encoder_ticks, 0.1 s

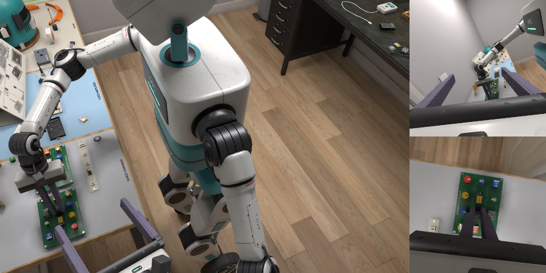R joints 71 16 -85 74 -98 70 -34, 510 13 814, 0 29 -96, 100 1 0, 16. L joints 1 48 38 110 -47 88 -66, 367 291 1171, 29 -95 -7, -91 -26 -32, 128. Torso joints 370. Base. Camera 294 647 1814, -26 -57 -78, -92 40 2
2856,2225,1075,2889,929,2847,1661,16,2062,2594,2482,3298,1519,3050,1300,128,370,0,0,2048

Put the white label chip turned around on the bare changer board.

2855,2225,1074,2889,926,2845,1661,30,2062,2594,2483,3299,1519,3050,1301,128,370,0,0,2048
